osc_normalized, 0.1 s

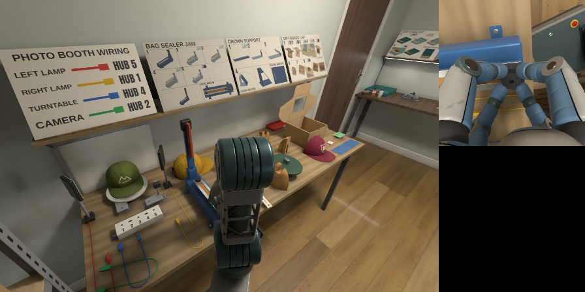R 290 -320 106, 0 0 -100, -34 94 0, 23, tips 0 -21 157, 21 0 157, 0 20 158, -21 0 158. Base. Head -52 33. Camera -6 93 750, 51 -66 -55, -79 -61 0

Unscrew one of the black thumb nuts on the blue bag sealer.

[0.000, 0.000, 0.000, 0.000, 0.000, 0.000, 0.64, 0.000, -0.016, 0.001, 0.016, 0.000, 0.001, 0.000, 0.017, 0.003, -0.017, 0.000, 0.003, 0.000, 0.000, 0.000, 0.000, 0.000]
